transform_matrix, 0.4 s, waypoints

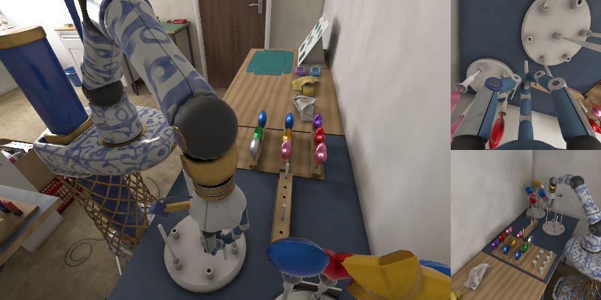R 515 -330 201, 0 0 -100, 13 99 0, 3, tips 0 -8 147, 8 5 148, -9 4 147. Base. Camera 601 -533 600, -23 73 -64, 97 24 -7
matrix: -0.992 0.126 -0.002 0.515 0.126 0.992 -0.002 -0.330 0.002 -0.003 -1.000 0.201; gripper: 0.003; thumb: 0.000 -0.008 0.147; index: 0.008 0.005 0.148; middle: -0.009 0.004 0.147
base: 0.000 0.000 0.000

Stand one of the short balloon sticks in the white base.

matrix: -1.000 0.000 -0.003 0.470 0.000 1.000 0.000 -0.340 0.003 0.000 -1.000 0.145; gripper: 0.000; thumb: 0.000 -0.002 0.144; index: -0.006 0.000 0.139; middle: 0.006 0.000 0.139
